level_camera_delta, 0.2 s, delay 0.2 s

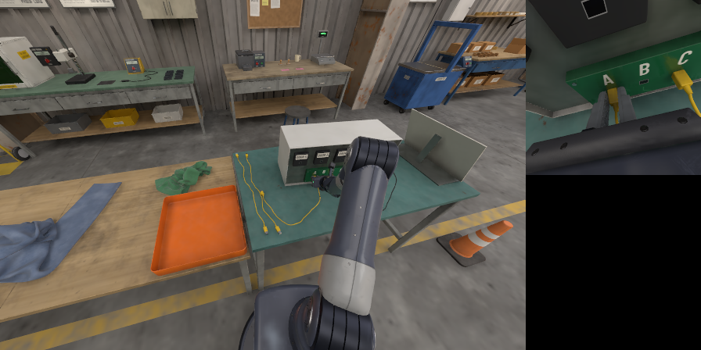R 288 685 668, -11 58 81, 99 -1 14, 16. Base. Head 0 45. Camera 760, 0 70 71, 100 0 0

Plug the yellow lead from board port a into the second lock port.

R500499497500500500510 B500500500 E501500
